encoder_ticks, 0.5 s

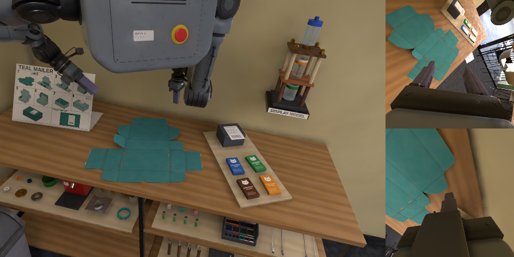R joints 0 -5 25 95 -64 -95 -2, 393 -303 170, 2 0 -100, 64 -77 1, 0. L joints 51 59 -75 119 -61 17 -114, 287 122 345, -34 -65 -68, -88 -5 48, 70. Torso joints 681. Base. Camera -684 239 836, 70 -43 -57, -46 -88 10
2054,1989,2338,3130,1321,963,2029,0,2625,2720,1196,3398,1349,2236,756,70,681,0,0,2048

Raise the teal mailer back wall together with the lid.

2041,2084,2225,3058,1372,1067,2088,0,2602,2688,1203,3418,1368,2129,967,90,681,0,0,2048
